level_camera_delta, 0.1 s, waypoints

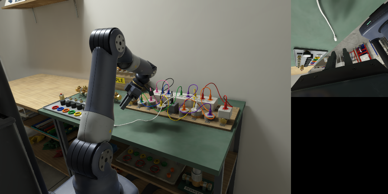R -148 384 871, -64 75 -18, 27 0 -96, 24. Base. Camera 1362, -3 37 93, 100 8 0

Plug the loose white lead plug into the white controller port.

R484527502498507512500 B500500500
